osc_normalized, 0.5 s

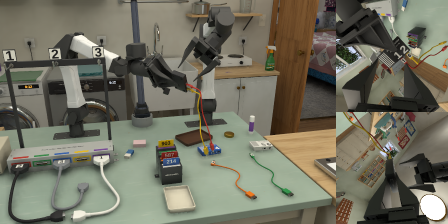R 340 91 290, 81 58 4, -51 68 53, 17. L 353 124 330, 35 -72 -61, 36 70 -62, 68. Camera 1367 -162 586, -91 19 -36, 21 98 0

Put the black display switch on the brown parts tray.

[-0.140, -0.201, -0.029, -0.138, 0.184, 0.038, 0.66, -0.106, -0.205, 0.007, 0.218, -0.281, -0.272, -0.81]
